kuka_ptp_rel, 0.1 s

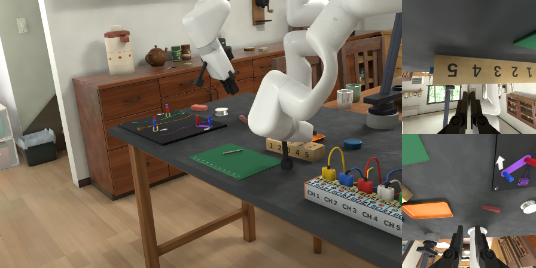R joints 40 2 -39 124 4 80 4, 404 -306 166, -44 5 -90, -8 -100 -1, 20. L joints 28 47 -11 90 45 102 26, 401 29 73, -83 -37 -41, 41 -91 -1, 4. Camera 1207 841 454, -48 -82 -31, -85 53 -8

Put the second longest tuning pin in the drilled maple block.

L: PTP_REL {A1 -0.04, A2 0.15, A3 0.02, A4 -0.07, A5 -0.01, A6 -0.05, A7 -0.06}
L: GRIP(0.3)
